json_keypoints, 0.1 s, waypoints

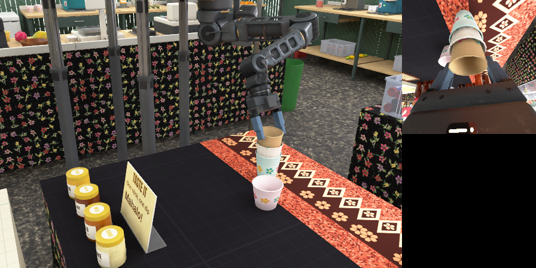R 625 -522 171, 36 -35 -87, 70 72 0, 75. Camera 697 -1639 658, -24 88 -41, 96 27 1
{"arm": {"points": [582.5, -480.2, 275.4, 592.3, -555.8, 171.3, 658.5, -487.8, 171.3]}}

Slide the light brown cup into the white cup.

{"arm": {"points": [583.0, -480.0, 270.0, 586.1, -562.4, 166.0, 665.5, -480.8, 166.0]}}
